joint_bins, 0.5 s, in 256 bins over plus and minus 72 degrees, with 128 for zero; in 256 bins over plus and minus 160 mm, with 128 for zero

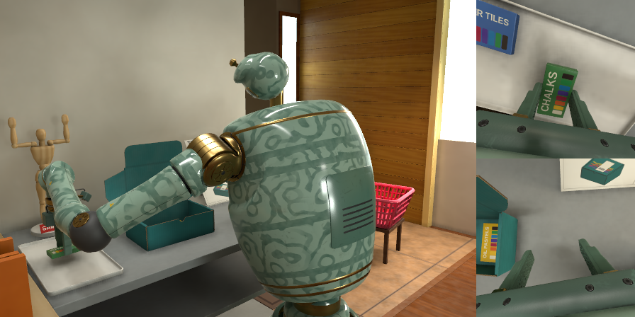R joints 121 40 -98 132 102 -95 109, 490 -113 880, 41 10 -91, 24 -97 0, 75. L joints 45 57 -10 90 111 -138 -27, 516 494 764, 1 0 -100, -100 -7 -1, 44. Torso joints 164. Base. Camera -623 766 1209, 77 -62 -18, -63 -78 -2

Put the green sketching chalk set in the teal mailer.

128 128 128 128 128 128 128 174 149 147 98 160 156 132 220 81 128 128 128 128
